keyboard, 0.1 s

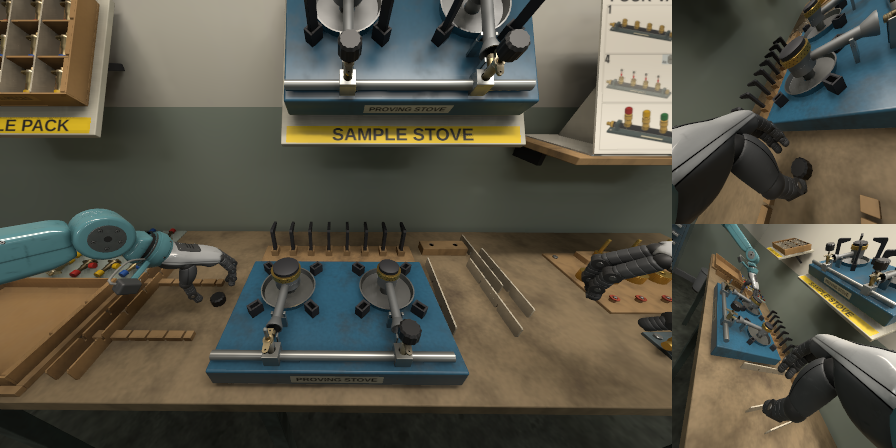R 386 254 194, -20 96 18, -72 -27 64, 45, tips 15 17 124, 22 76 125, 4 77 125. L -271 391 344, 0 100 1, -71 0 -70, 54, tips 15 -12 125, 21 -81 125, 4 -81 125. Base. Head 0 33. Camera 437, 0 54 84, 100 0 0

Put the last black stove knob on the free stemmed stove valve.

L> f4 x12
